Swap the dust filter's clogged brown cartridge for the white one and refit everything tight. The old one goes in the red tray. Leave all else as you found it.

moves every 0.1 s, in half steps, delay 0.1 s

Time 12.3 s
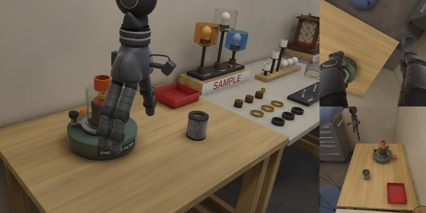C525 R494584397499600500459500409152t500408677i515590678m485590678e558467481

R501498497
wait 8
R501494497t500501500i500499500m500499500
R501478497t500509500i500491500m500491500
R499460504500504500500t500512500i500488500m500488500e518460492
R497450530500512500500t500511499i500489499m500489499e532444501
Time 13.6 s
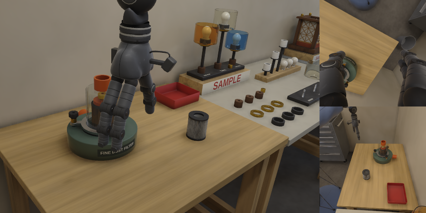C525 R494580397499600500458499409143t500416677i515582679m485582679e560463480

R492448561500522500500t500508499i500490499m500490499e536462527
R488468594500536500500t500507500i500489500m500489500e533494557
R484490616500544500500t500506500i500488500m500488500e528514569
R481498626502546499500t500506500i500488500m500488500e529516571
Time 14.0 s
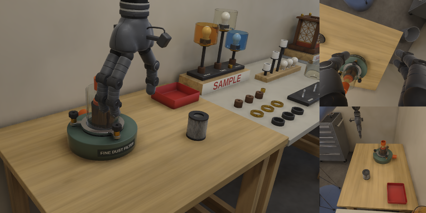C525 R491573416499600500437499422119t500426677i515568678m485568678e568459491

R482498623502546499500t500507500i500488500m500488500e535492552
R485498618502546499500t500508500i500488500m500488500e537488543
R485494612502544499500t500508500i500488500m500488500e529504545
R486496590502534499500t500509500i500488500m500488500e519514540
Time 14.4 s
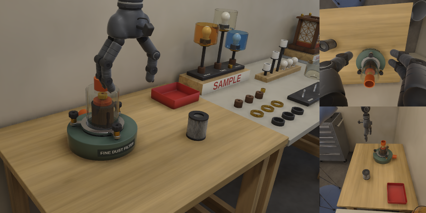C525 R487573443500600500414500448096t500435677i515554678m485554678e576458502

R491500559502522499500t500509500i500488500m500488500e510512526
R496500526502512499500t500510500i500488500m500488500e503508510
Rt500510500i500488500m500488500
Rt500510500i500488500m500488500
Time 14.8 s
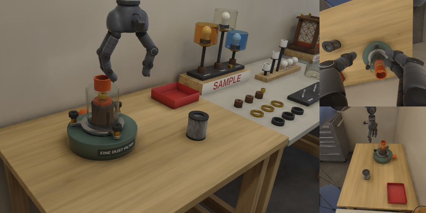C525 R486573452500600500409500458070t500447677i515540678m485539678e577459506

Rt500512500i500488500m500488500
Rt500512500i500495500m500495500
Rt500512500i500495500m500495500
R501496496t500512500
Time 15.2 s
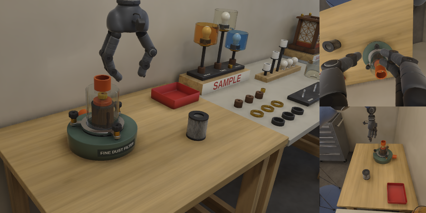C525 R486573452500600500409500458046t500461677i515530678m485530678e578459506

Rt500503499i500497499m500497499
Rt500514496i500487497m500487497
Rt500503500i500499500m500499500
Rt500514497i500492498m500492498
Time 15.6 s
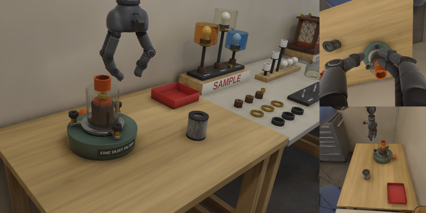C525 R486573452500600500409501458026t500473675i515521677m485521677e577459505

Rt500499502i500506502m500506502
R499506496501502502500
R496524495501508502500
R488552495500516500500i500502500
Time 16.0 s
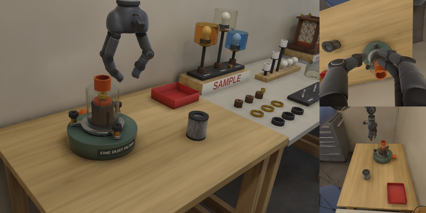C525 R485575451500600501408500460031t500472676i515526678m485526678e576461506

R479580494498524501500e464560505
R478600496498526501500e463570508
R480602504500520500500e464572505
R485588507501512502500e470566505
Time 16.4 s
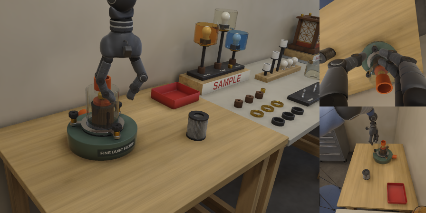C525 R480596452501600499403500476032t500472677i515527678m485527678e569474507

R491562505501506502500e481548506
R497532505
R500510500
R501500497
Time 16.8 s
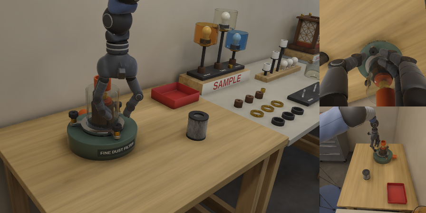C525 R479605453500600500402500479032t500472677i515527678m485527678e566480508

hold
hold
R502522499
R504546499
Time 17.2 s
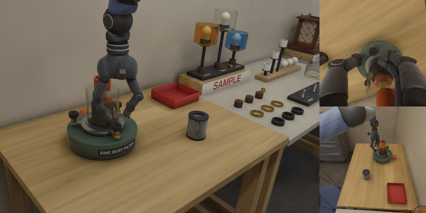C525 R479607453500600500402500479032t500472677i515527678m485527678e566481508

R503552497
R501538497t500504500i500496500m500495500e489524497
R501520497t500505500i500490500m500494500e492512496
Rt500505500i500496500m500494500e495508497
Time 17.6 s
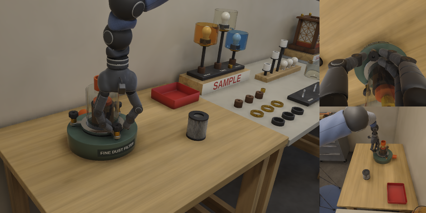C525 R479616453500600500402500479026t500475677i515523678m485524678e564486508

Rt500505500i500495500m500494500
Rt500505498i500496498m500496498
Rt500515494i500487496m500489496
Rt500524489i500480492m500482492
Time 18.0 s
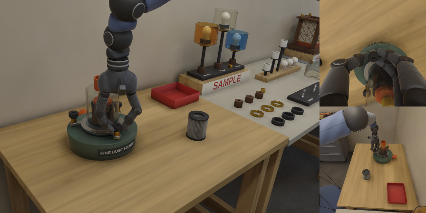C525 R479616453500600500402500479019t500478676i515520678m485519678e564487508

Rt500526487i500478491m500480492
R501494497500496500500t500527487i500478491m500480492
R501494497500476500500t500528487i500477491
R501494497500454500500m500480492
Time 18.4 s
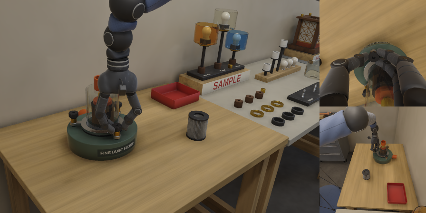C525 R479616453500600499404500472017t500479676i515519677m485518677e564486508

R501494497500444500500t500529486i500476490
R501494497500448500500i500475489m500479491e497482484
R501494497501468502500t500531484i500473488m500477490
Rt500534481i500471486m500474488
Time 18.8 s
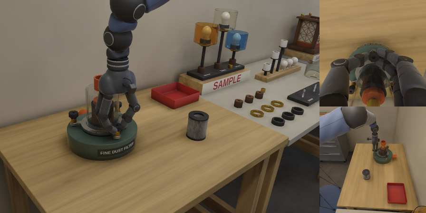C525 R479616453499600500420499441016t500480676i515519678m485518677e564482506

Rt500534482
hold
Rt500526488i500477491m500481492
Rt500509497i500492498m500493498
Rt500499500i500501500m500501500
Rt500498500i500502500m500502500
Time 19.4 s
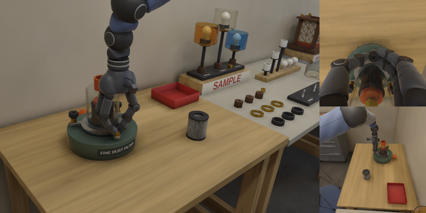C525 R479616453499600500420499440019t500478676i515520678m485519678e565482506

Rt500497499i500503499m500503499
hold
hold
Rt500501500
R499498498
